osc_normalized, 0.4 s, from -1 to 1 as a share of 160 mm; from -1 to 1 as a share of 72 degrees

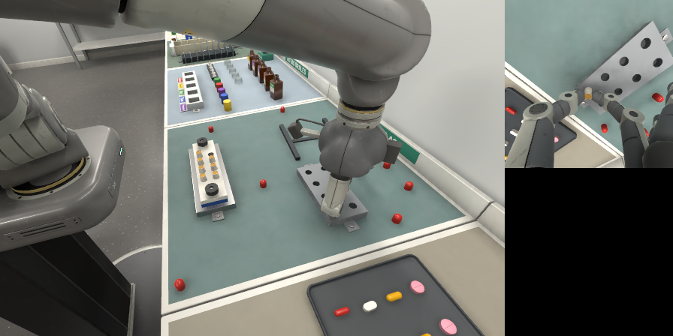R 583 -211 46, 0 0 -100, 74 68 0, 8, tips 0 -18 176, 30 123 158, 0 13 178, -30 123 158. Base. Camera 361 -472 407, 18 74 -65, 96 -28 -6

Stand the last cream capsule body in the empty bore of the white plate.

[-0.100, 0.121, 0.314, 0.000, 0.000, 0.000, 1.00, 0.000, 0.028, -0.010, 0.000, -0.053, 0.040, 0.000, -0.031, -0.019, 0.000, -0.058, 0.045, 0.000, 0.000, 0.000]
